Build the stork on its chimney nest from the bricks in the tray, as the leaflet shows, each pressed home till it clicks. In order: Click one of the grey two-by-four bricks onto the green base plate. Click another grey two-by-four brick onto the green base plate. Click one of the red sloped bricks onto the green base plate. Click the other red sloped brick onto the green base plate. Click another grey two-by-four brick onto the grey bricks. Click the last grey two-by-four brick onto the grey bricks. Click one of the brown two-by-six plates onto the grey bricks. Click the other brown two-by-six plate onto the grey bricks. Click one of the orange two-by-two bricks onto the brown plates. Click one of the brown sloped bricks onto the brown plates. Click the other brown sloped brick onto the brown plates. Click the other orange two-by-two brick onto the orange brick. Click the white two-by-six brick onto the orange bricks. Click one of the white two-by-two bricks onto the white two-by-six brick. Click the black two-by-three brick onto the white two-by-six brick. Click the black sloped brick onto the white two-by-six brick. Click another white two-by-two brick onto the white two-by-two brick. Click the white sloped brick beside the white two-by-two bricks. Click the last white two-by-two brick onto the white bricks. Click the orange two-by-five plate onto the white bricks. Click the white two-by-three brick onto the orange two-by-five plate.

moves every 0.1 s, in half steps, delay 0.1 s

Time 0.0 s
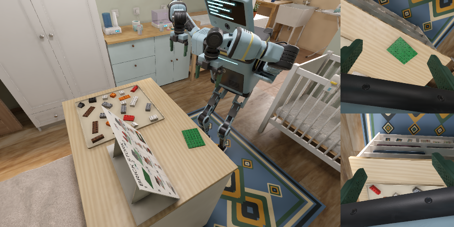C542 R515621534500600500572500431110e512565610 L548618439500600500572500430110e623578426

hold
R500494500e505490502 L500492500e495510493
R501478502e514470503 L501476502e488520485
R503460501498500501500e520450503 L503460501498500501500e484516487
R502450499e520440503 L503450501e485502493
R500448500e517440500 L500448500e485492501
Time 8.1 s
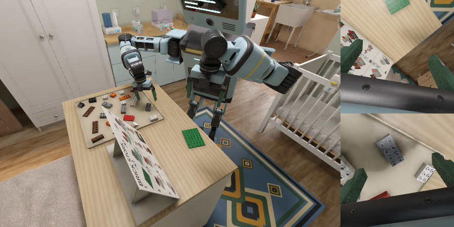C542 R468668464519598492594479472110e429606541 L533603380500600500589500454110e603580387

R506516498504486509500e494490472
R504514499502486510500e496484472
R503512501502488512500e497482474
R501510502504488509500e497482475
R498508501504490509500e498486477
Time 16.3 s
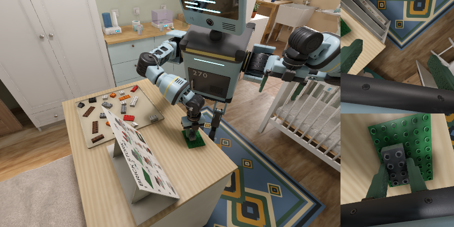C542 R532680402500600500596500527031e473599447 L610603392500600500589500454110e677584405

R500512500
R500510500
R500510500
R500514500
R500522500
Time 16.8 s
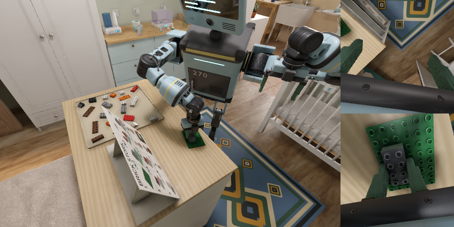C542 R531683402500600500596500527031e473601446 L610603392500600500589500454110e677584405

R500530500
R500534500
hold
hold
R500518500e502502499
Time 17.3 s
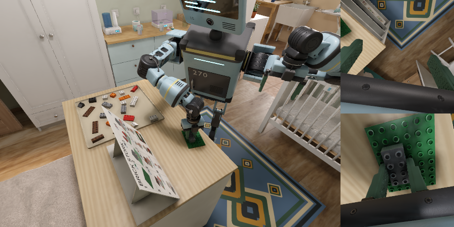C542 R531684402500600499596500527031e473602446 L610603392500600500589500454110e677584405

R500508500
R500504500
hold
hold
hold
R500500500500500500500
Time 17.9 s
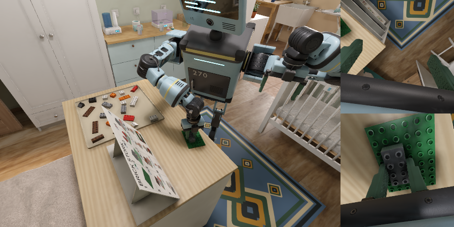C542 R531684402500600499596500527031e473601446 L610603392500600500589500454110e677584405

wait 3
R500500500500500500540
R500500500500500500540
R500500500500500500540
R500500500500500500531
hold
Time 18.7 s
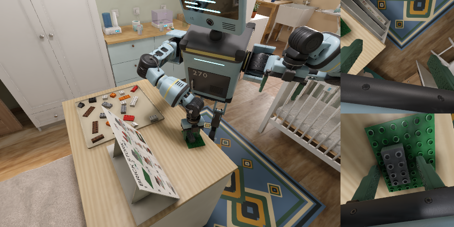C542 R531684402500600499596500527069e473601446 L610603392500600500589500454110e677584405

hold
R500498500
R500478500
R497450503500502500500
R472444517502508499500
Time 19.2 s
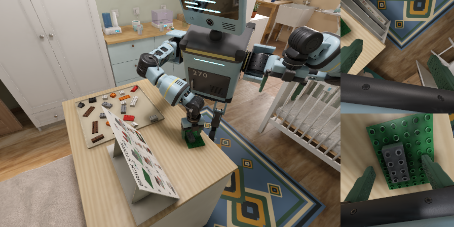C542 R531680402500600499596500527078e473600447 L610603392500600500589500454110e677584405

R436458535502512499500e442464539
R412476546500514500500
R404490551500514500500
R400498552500514500500
R400498552500514500500e426490577
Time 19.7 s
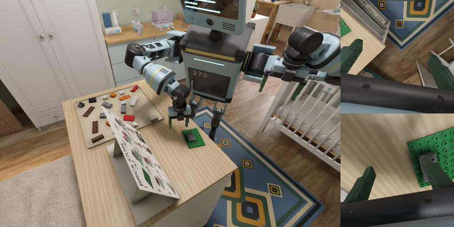C542 R511672413500600499599500515078e457592458 L610603392500600500589500454110e677584405

R400498552503514501500e432490581
R398498553503514501500e441492582
R400498552501514502500e445496587
R402498552500514500500e452500588
R401500554502512499500
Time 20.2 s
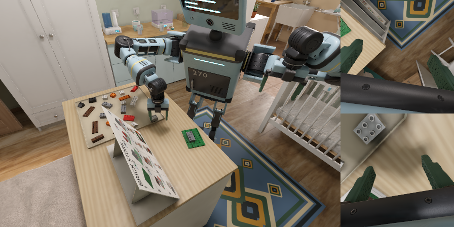C542 R484671426500600499600500502078e439590480 L610603392500600500589500454110e677584405

R400498552500514500500
R400498552501514502500
R400500552503514501500e478506589
R400498552500514500500e485506587
R400498552500514500500
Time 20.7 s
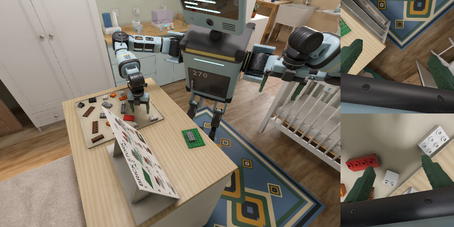C542 R457671440500600500599500489078e429593506 L610603392500600500589500454110e677584405

R401500554501514502500
R400500552501514502500
R400500552500514500500
R402500552500514500500
R402500552501514502500e504510545
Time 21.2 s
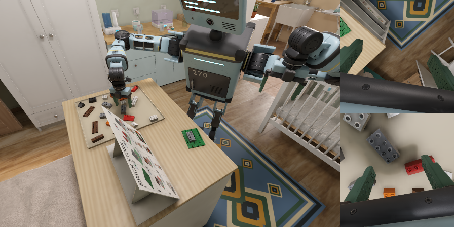C542 R429671454500600500597500476078e427598528 L610603392500600500589500454110e677584405

R403500554503514501500e506506538
R402500552500514500500e505510530
R404500551500514500500e503506525
R424510541501512502500
R447522529501508502500
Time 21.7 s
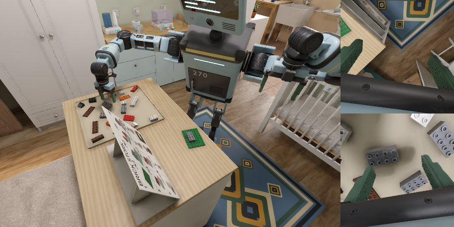C542 R403671467500600500593500464078e428600538 L610603392500600500589500454110e677584405

R471520515501504502500
R489508504
hold
hold
hold
hold
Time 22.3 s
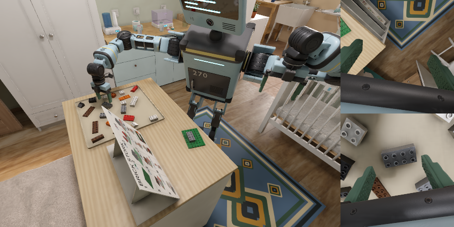C542 R397674469499600500592501461078e428601538 L610603392500600500589500454110e677584405

hold
R501500497
hold
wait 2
R504514499
R506528500
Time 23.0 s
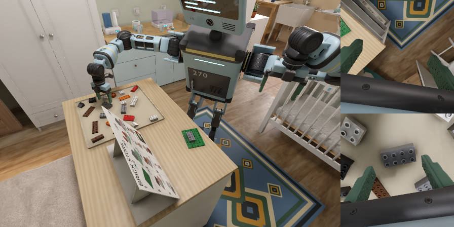C542 R397674469499600500592501461078e428601538 L610603392500600500589500454110e677584405

R504538500
R503540501
R500532500
R500520500
R500510500
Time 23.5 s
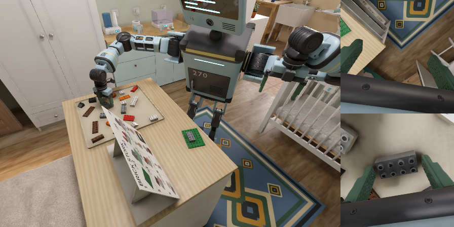C542 R398683469500600500592501462078e428603536 L610603392500600500589500454110e677584405

hold
hold
R500500500500500500460
R500500500500500500460
R500500500500500500460
R500500500500500500460
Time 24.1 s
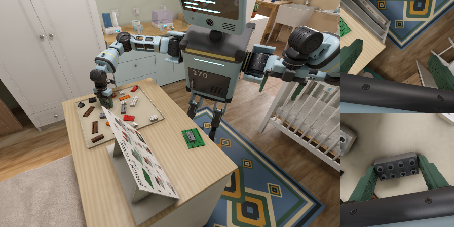C542 R398684469500600500592501462063e428603536 L610603392500600500589500454110e677584405

R500494500500500500490
R500470500500502500490
R506446498500502500490
R531440486500508500500
R558448472500514500500
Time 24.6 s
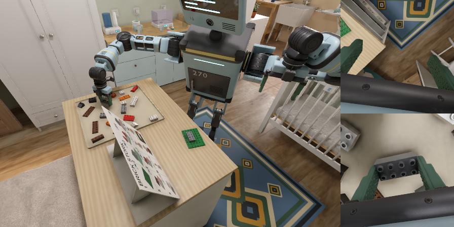C542 R399678469499600500592501461063e428602538 L610603392500600500589500454110e677584405

R579470460500516500500
R592490455501518497500
R598500453501518497500
R600502452499518498500
R599500450500518500500
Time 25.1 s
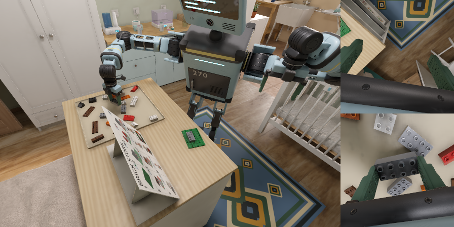C542 R420671459499600501585501447063e427601535 L610603392500600500589500454110e677584405

R600500452500518500500e495484446
R599500450499518498500e497480439
R597500451499518498500e499482434
R598502453500518500500e502486426
R597498451500518500500e508486418
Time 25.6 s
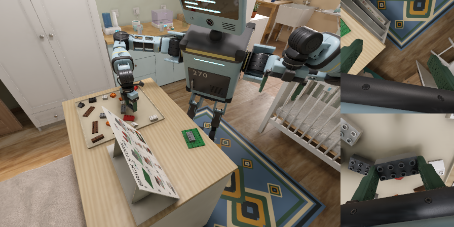C542 R447671447500600500575501434063e427597519 L610604392500600500589500454110e677584405

R598500453500518500500e513486414
R600502452500518500500e516490413
R600500452497518499500e527490407
R600500452499518498500
R598498453500516500500
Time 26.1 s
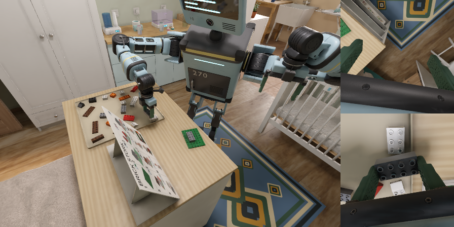C542 R474671434499600500562501422063e431593495 L610603392500600500589500454110e677584405

R598500453500518500500
R600500452499518498500e554498409
R600502452499518498500e558498414
R598500453498518501500e563500419
R598500453498518501500e569504423
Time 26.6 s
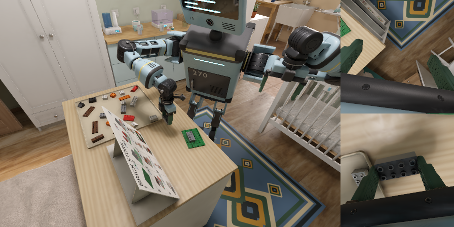C542 R501671422499600500549501413063e445593470 L610603392500600500589500454110e677584405

R600500452500516500500e575504427
R598500453499516498500e581508431
R596502453499518498500e580508440
R591502457498516501500
R573510466498512501500
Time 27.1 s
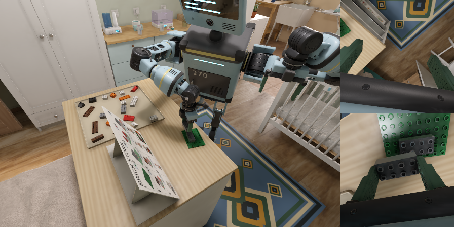C542 R528672410499600500533501406063e466594451 L610603392500600500589500454110e677584405

R549520477499508498500
R523520487
R505514496
R498508501
R498504501
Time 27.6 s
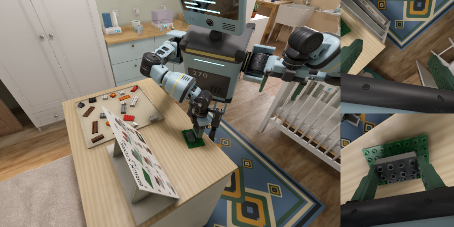C542 R540675405499600500527500404063e477598445 L610603392500600500589500454110e677584405

hold
hold
hold
R498504501
R497510499
R498524501
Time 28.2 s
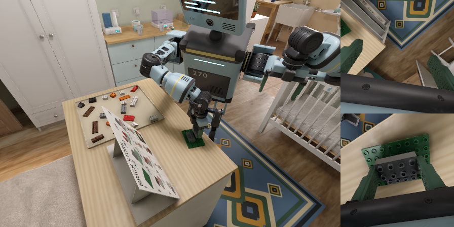C542 R539677405499600500527500404063e477599445 L610603392500600500589500454110e677584405

R500532500
R497526499
R496514500
R497510499 L500500500
R500510500
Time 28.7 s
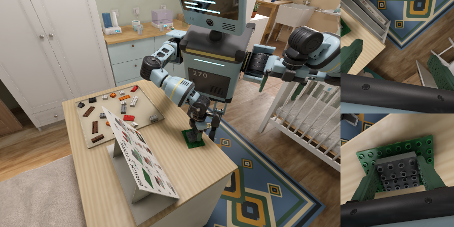C542 R539682405500600500527500404063e477602444 L610603392500600500589500454110e677584405

R500514500
R500522500
R500528500501500502500e507508497
R500530500
R500530500
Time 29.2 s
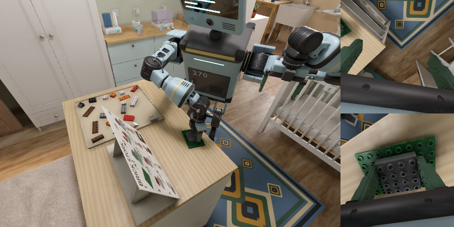C542 R539684405499600500527500404063e478603444 L610603392500600500589500454110e677584405

R500528500
R500516500500500500500
R500506500
R500504500
hold
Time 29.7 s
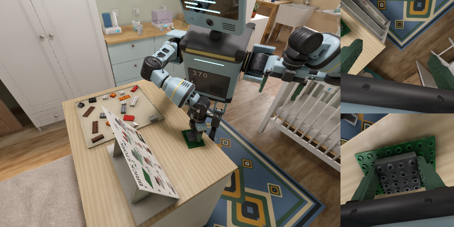C542 R539684404499600500527500404063e478603444 L610604392500600500589500454110e677584405

hold
hold
R500504500500500500515
hold
hold
hold
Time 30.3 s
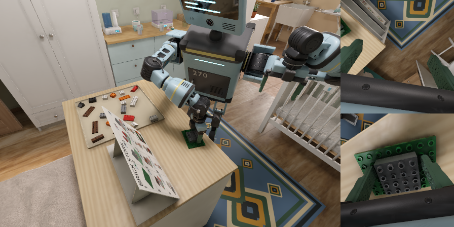C542 R539684404499600500527500404078e478603444 L610603392500600500589500454110e677584405

R501494502
R500472500500498500500
R494448502500494500500
R468444512500484500500
R436454524500472500500e439464536
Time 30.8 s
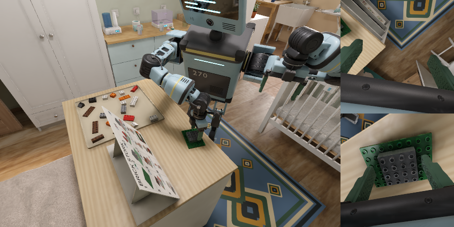C542 R538677405499600500531500405078e477600445 L610603392500600500589500454110e677584405

R414474532501468497500e424474548
R404490536502468499500e419486556
R399498538500468500500e419496562
R401498537500468500500e425494567
R401498537500468500500
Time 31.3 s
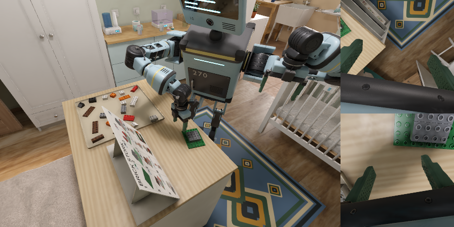C542 R513672414500600499557500418078e457594458 L610603392500600500589500454110e677584405

R401498537501468502500
R401498537503468501500
R401498537503468501500e451498574
R401498537500468500500e455496579
R401498537500468500500e457500584
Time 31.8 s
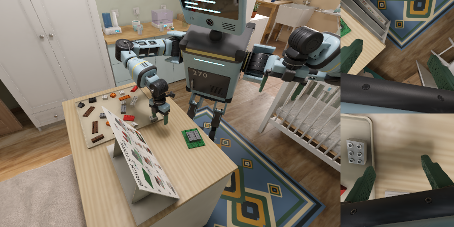C542 R486671423499600500579500439078e439594478 L610603392500600500589500454110e677584405

R399500538501468502500e466504579
R399500538501468502500e471506577
R401500537500468500500e476508577
R401500539502468499500e479510576
R401498537501468502500e486510565
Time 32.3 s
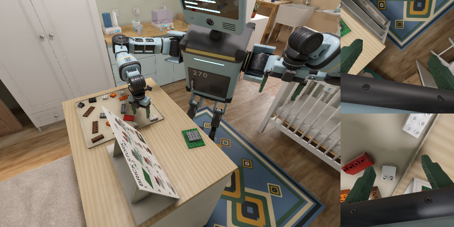C542 R459671433500600500594500465078e430595500 L610603392500600500589500454110e677584405

R406504535501470502500e489510557
R429512527500474500500e494510541
R453522518500480500500e498508522
R478518508501490502500e500506504
R492508501
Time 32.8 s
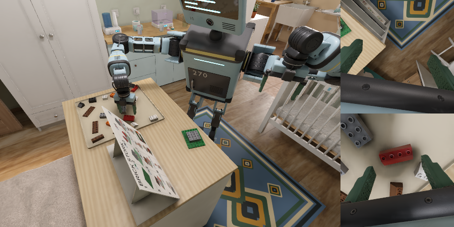C542 R439673439500600500599500488078e427598513 L610603392500600500589500454110e677584405

hold
R502498499500500500500
R503502501
R504514500500498500500
R506526500
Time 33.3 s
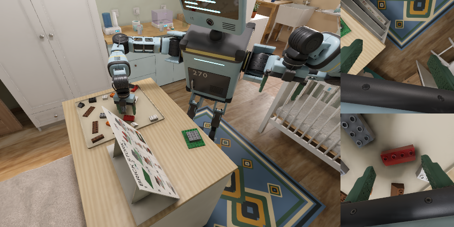C542 R439675439499600500599501489078e427598513 L610603392500600500589500454110e677584405

R504536499
R500538500
R500532500
R500520500
R500510500
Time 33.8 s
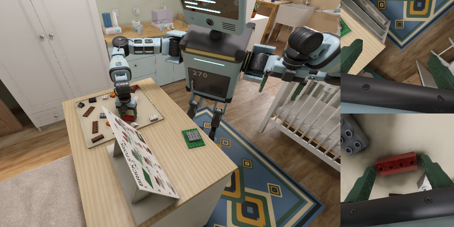C542 R440683439500600500599500489078e427601511 L610603392500600500589500454110e677584405

hold
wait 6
R500498500500500500460
R500500500500500500460
R500500500500500500460
R500500500500500500490
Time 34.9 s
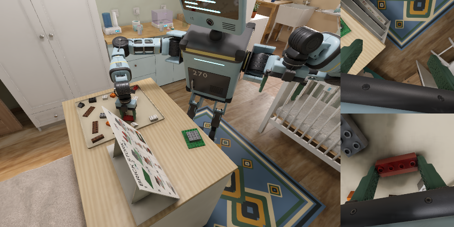C542 R440684439499600500599501489063e427602511 L610603392500600500589500454110e677584405

R500484500500500500490
R500456500500500500490
R516438492500496500500e502474499
R545442479500492500500e504470482
R572460464500490500500e508474454
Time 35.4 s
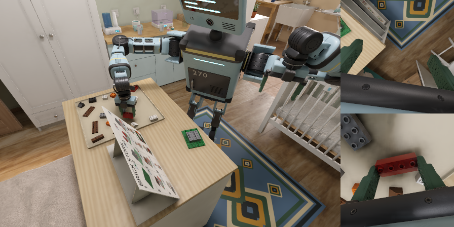C542 R441676439500600500600500490063e427599512 L609603392500600500589500454110e677584405

R590484456502490499500
R598494448500490500500
R599502450500490500500
R597500451500488500500e529494417
R596500449499488498500e536492414
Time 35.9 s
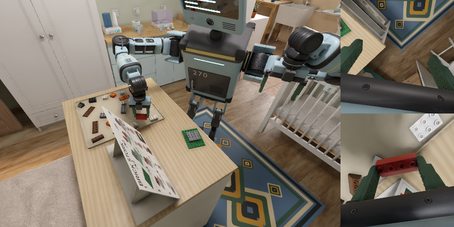C542 R465671428499600500600501500063e431595494 L610603392500600500589500454110e677584405

R598500448499490498500e542494414
R599500450497490499500
R597500451498488501500
R597500451500488500500
R597502451500490500500e564500425
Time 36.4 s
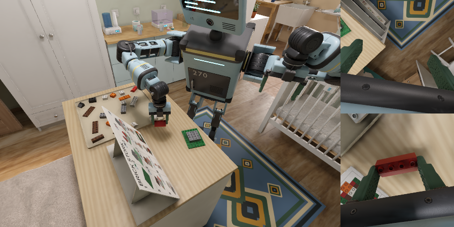C542 R492671415499600500599501510063e444594472 L610603392500600500589500454110e677584405

R599502450499490498500e571500427
R599500450499490498500
R599500450498488501500
R599500450498488501500
R595502452500490500500e587510448
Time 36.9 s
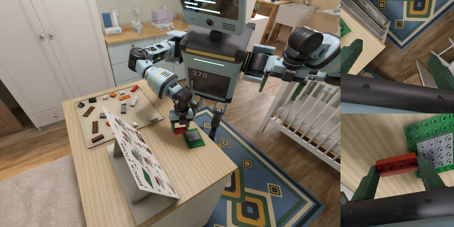C542 R519671402499600500598501520063e463596452 L610603392500600500589500454110e677584405

R583508458499492498500e580512457
R561518469497494499500
R534522483
R512516493
R502510499500500500500
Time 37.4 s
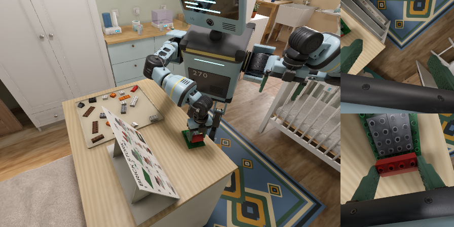C542 R538674393499600499596501527063e482600443 L610603392500600500589500454110e677584405

hold
R500502500
hold
hold
R497504499
R499512496
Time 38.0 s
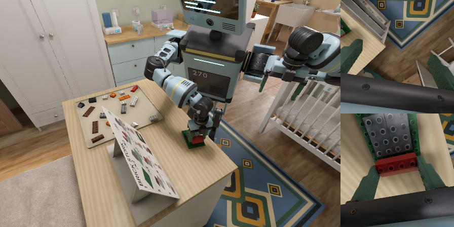C542 R538676392499600499596501527063e482601443 L610603392500600500589500454110e677584405

R499524496
R499530498
R498524501
R499516503
R499510503
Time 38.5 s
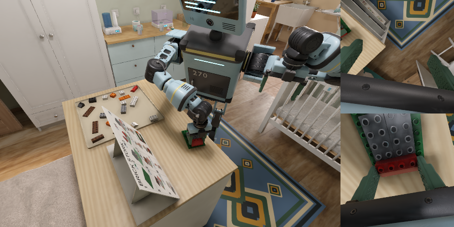C542 R538681392499600499596501527063e483605442 L610603392500600500589500454110e677584405

R501510502
R500514500
R500522500
R500530500
R500532500
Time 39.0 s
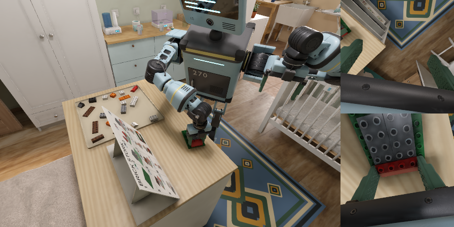C542 R538683392499600499596501527063e483606442 L610603392500600500589500454110e677584405

hold
hold
R500518500e502502499
R500508500
R500506500
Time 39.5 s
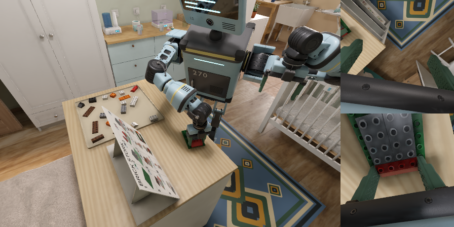C542 R538683392499600499596501527063e483606442 L610604392500600500589500454110e677584405

R500504500
hold
hold
R500500500500500500500
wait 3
R500500500500500500515
hold
